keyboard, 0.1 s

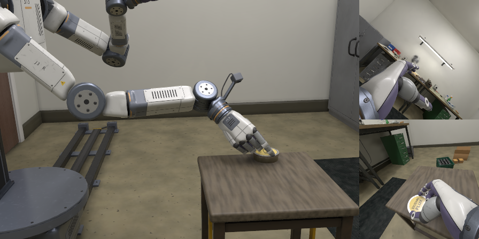R 222 374 934, 69 72 10, 16 -1 -99, 33, tips 17 14 124, 15 79 125, 6 45 63, -10 42 56, -22 42 51. L -11 -84 1183, 65 -8 -75, -69 33 -64, 96, tips 15 12 123, 21 -106 124, 4 -106 125, -13 -107 122, -28 -104 102. Camera 857, -1 29 96, 100 3 0

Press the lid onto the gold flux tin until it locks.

R> a1 f5 k1 x15
